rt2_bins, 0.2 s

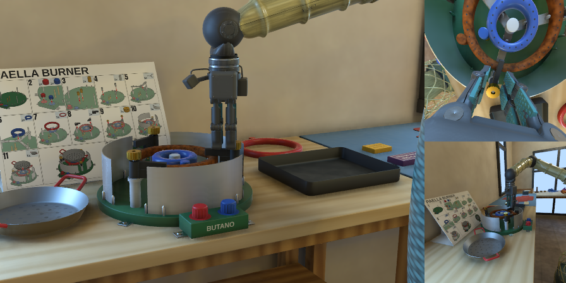R 693 34 118, 0 -1 -100, 77 -63 1, 31. Base. Camera -291 748 406, 80 -55 -24, -57 -82 0

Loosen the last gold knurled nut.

0 128 119 128 128 128 128 184 128 128 128
